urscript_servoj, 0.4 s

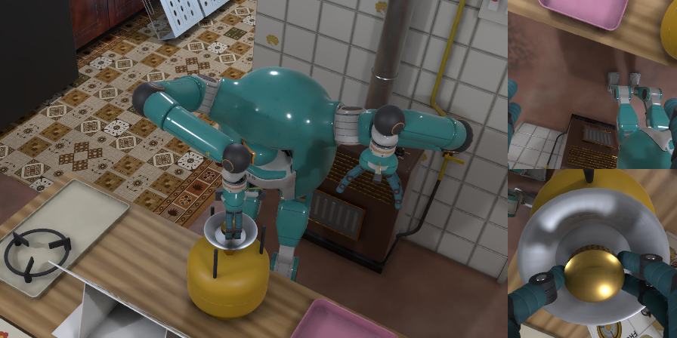R joints 139 44 -94 88 119 -84 48, 486 -12 283, 1 0 -100, 94 35 1, 43, tips 0 -30 145, 12 29 146, -12 30 146. L joints 137 93 -74 104 -58 115 -41, 394 319 418, 1 0 -100, 0 -100 0, 126, tips 0 75 145, 12 -74 147, -12 -74 147. Torso joints 414. Base. Camera 1617 259 1524, -73 -15 -66, -25 96 7
servoj([2.4245, 0.7714, -1.6430, 1.5428, 2.0856, -1.4640, 0.8443]) # right
rq_move(169) # right
set_thumb([0.000, -0.030, 0.145]) # right
set_index([0.012, 0.029, 0.146]) # right
set_middle([-0.012, 0.030, 0.146]) # right
servoj([2.3949, 1.6224, -1.2996, 1.8164, -1.0169, 2.0101, -0.7190]) # left
rq_move(0) # left
set_thumb([0.000, 0.075, 0.145]) # left
set_index([0.012, -0.074, 0.147]) # left
set_middle([-0.012, -0.074, 0.147]) # left
set_torso([0.414])
set_base([0.000, 0.000, 0.0000])

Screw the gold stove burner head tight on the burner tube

servoj([2.5209, 0.7581, -1.7888, 1.5420, 2.1795, -1.3749, 1.6996]) # right
rq_move(199) # right
set_thumb([0.000, -0.004, 0.136]) # right
set_index([0.012, 0.008, 0.140]) # right
set_middle([-0.012, 0.009, 0.140]) # right
servoj([2.3926, 1.6227, -1.3010, 1.8181, -1.0176, 2.0078, -0.7193]) # left
set_base([0.000, 0.000, -0.0001])
